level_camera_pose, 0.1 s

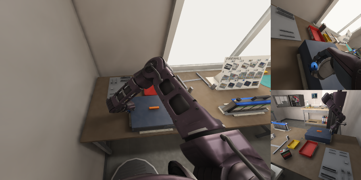R -45 568 328, 0 100 0, 72 0 69, 18, tips 6 24 104, 22 55 105, 4 54 105, -9 36 47, -18 35 43. Base. Head -12 48. Camera 668, 0 74 67, 100 0 0
R489642332500600500572500569018t500500500i500500500m500500500r500500500l500500500 B500500500 E500500

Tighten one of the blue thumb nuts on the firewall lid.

R488642332500600501566500575028t502494500i500508500m500507500l501499501
